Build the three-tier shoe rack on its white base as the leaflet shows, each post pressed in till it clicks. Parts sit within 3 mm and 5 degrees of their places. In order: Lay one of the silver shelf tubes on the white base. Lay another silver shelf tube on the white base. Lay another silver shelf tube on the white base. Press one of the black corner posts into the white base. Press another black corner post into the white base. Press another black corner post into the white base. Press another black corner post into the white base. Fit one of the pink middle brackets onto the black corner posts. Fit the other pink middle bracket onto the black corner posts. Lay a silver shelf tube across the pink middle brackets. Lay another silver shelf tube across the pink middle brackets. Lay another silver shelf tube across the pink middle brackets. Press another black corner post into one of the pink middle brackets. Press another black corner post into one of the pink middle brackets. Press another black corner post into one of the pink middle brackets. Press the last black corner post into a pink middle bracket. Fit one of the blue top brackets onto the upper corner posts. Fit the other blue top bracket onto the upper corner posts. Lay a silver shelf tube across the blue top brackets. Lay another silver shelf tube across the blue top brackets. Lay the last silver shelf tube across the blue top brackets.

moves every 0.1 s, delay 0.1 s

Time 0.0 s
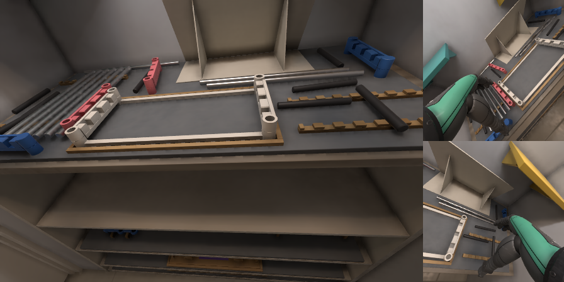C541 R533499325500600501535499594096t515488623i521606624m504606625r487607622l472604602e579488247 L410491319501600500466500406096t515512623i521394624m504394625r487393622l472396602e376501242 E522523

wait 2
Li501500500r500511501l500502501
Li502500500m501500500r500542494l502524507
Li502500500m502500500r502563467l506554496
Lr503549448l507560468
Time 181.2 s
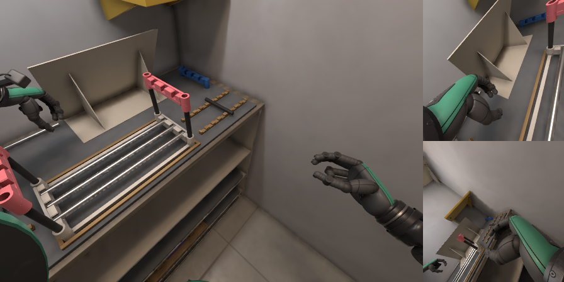C547 R555586313405500530530500595028t515526624i524568626m506568626r490540566l479540559e621551206 L379586348506600503519502402034t515478624i523429625m506429625r490460566l479460559e382569246 E514543

L450523493501483502500e503505489
L450520494500483502500e502503494
L450519494500483502500e501502498
L449517495499482502500
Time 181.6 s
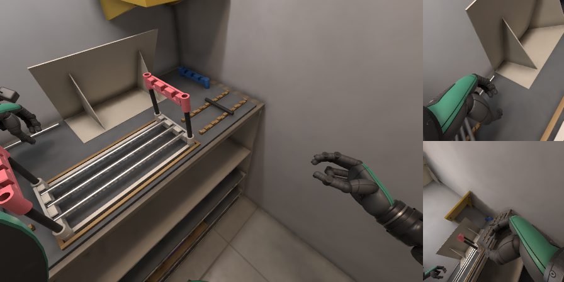C547 R555586313405500530530500595028t515526624i524568626m506568626r490540566l479540559e622552206 L359595345503600505542503409034t515478624i523429625m506429625r490460566l479460559e383572242 E514543

L448517495498482501500
L449515495498483501500
L449516494498483501500
L449515494498482501500
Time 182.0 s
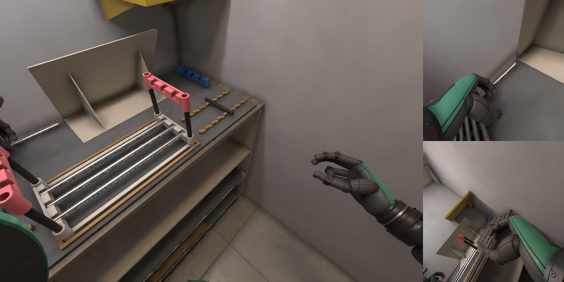C547 R555586313405500530530500595028t515526624i524568626m506568626r490540566l479540559e622551206 L338602342501600503562501422034t515478624i523429625m506429625r490460566l479460559e383571244 E514543

L456515495498485501500
L475515498498491501500
L492513500499497501500
hold
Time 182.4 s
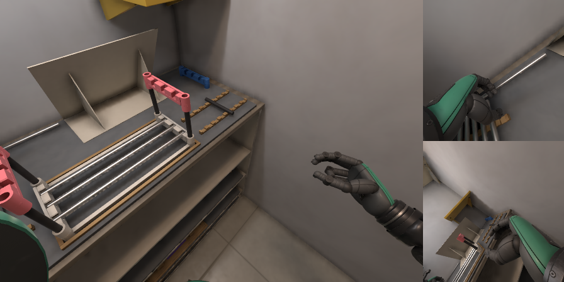C547 R555586313405500530530500595028t515526624i524568626m506568626r490540566l479540559e622551206 L324609340501600500575499434034t515478624i523429625m506429625r490460566l479460559e382568249 E514543

L500501500
hold
hold
L492501503t500498500i500501500m500502500
L483502507i501500500m500501500
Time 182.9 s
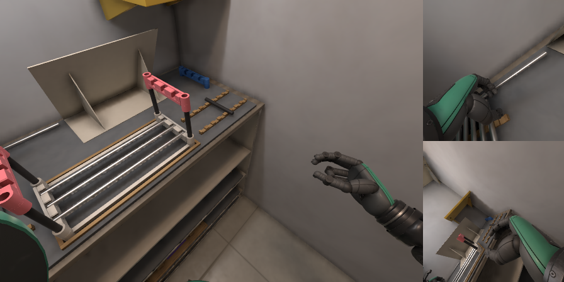C547 R555586313405500530530500595028t515526624i524568626m506568626r490540566l479540559e622551206 L324610341500600500575500434034t515478624i523429625m506429625r490460566l479460559e382569250 E514543

L477502509t500493499i500503500m500503499r500500499l500500499
L476502509t500499500i500501500m500501500r500500501l500501500
L478504508t500494499i500503500m500503500r500500499
L480506507t500501500i500501500m500501500r500500501
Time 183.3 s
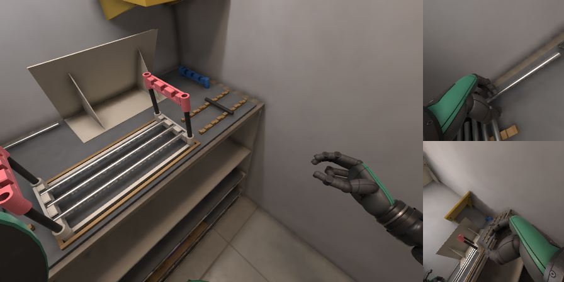C547 R555586313405500530530500595028t515526624i524568626m506568626r490540566l479540559e622551206 L316611343500600500575500434027t515473624i524431625m506431625r490460566l479461559e381564257 E514543

L488511504t500496499i500502499m500502499r500500499
L495515502t500503500i500501500m500499500r500500501
L500512500t500502501i500500501m500499501
L500505500
